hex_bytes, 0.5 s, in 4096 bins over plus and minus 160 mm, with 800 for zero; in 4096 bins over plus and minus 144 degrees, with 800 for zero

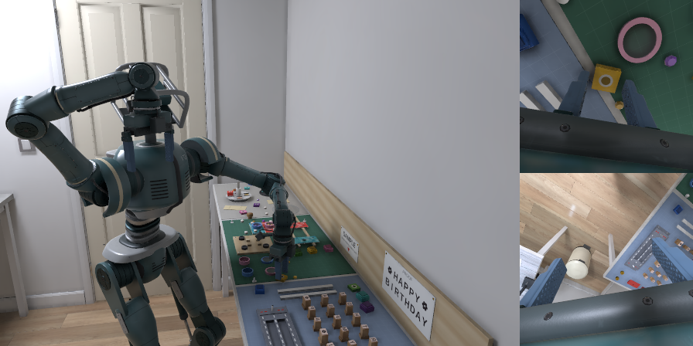R -272 238 939, 0 100 0, 57 0 82, 110. L 78 723 1230, 0 100 0, 49 0 87, 43. Base. Camera 1551, 0 27 96, 100 0 0

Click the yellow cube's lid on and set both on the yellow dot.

80080080080080080000080280088C800800800F8C800800800
